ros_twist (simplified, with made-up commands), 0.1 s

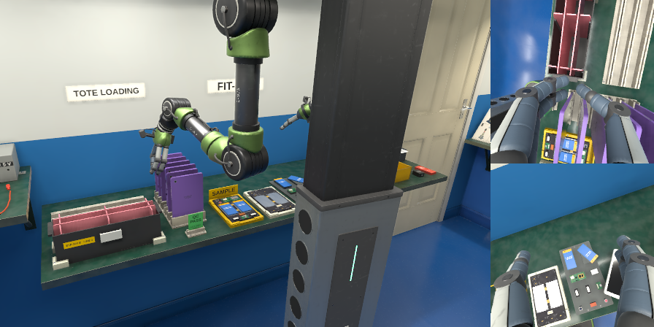R 556 -240 1118, 65 -4 -76, -13 -99 -5, 126, tips 0 -75 146, 12 74 147, -12 74 147. L 404 423 1058, -20 32 -93, 98 16 -15, 11, tips 0 15 145, 12 -13 147, -12 -13 147. Base. Camera -760 562 1542, 86 -36 -37, -37 -93 3

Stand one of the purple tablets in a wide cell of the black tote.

right_twist: {linear: {x: 0.000, y: 0.000, z: 0.000}, angular: {x: 0.00, y: 0.00, z: 0.00}}
right_gripper: {position: 0.126}
right_thumb: {thumb_x: 0.000, thumb_y: 0.000, thumb_z: 0.000}
right_index: {index_x: 0.000, index_y: 0.000, index_z: 0.000}
right_middle: {middle_x: 0.000, middle_y: 0.000, middle_z: 0.000}
left_twist: {linear: {x: 0.000, y: 0.000, z: 0.000}, angular: {x: 0.00, y: 0.00, z: 0.00}}
left_gripper: {position: 0.011}
left_thumb: {thumb_x: 0.000, thumb_y: 0.000, thumb_z: 0.000}
left_index: {index_x: 0.000, index_y: 0.000, index_z: 0.000}
left_middle: {middle_x: 0.000, middle_y: 0.000, middle_z: 0.000}
cmd_vel: {linear: {x: -0.002, y: -0.173}, angular: {z: 0.00}}
